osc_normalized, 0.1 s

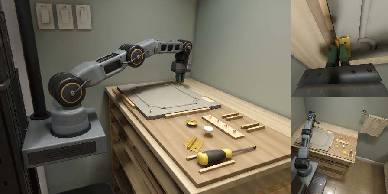R 668 185 52, -1 5 -100, -100 -1 1, 9. Base. Camera 50 -822 362, 36 87 -33, 93 -37 1

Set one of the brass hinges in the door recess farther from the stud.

[0.003, -0.001, -0.016, 0.000, 0.000, 0.000, 1.00, 0.000, 0.000, 0.000]
